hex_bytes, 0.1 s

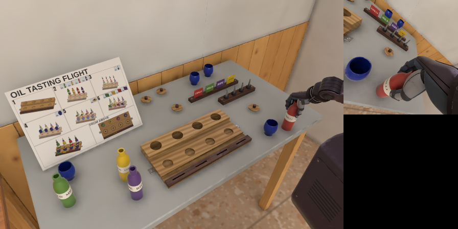R 492 670 780, 0 100 0, -28 0 96, 38, tips 13 14 105, 18 64 105, 3 65 105, -10 60 102, -23 62 92. Base. Camera 766, 0 66 75, 100 0 0

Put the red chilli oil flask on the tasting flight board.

800800800800800800BB67F47AB83080282D8077FF8157FC800800800800800800800800800
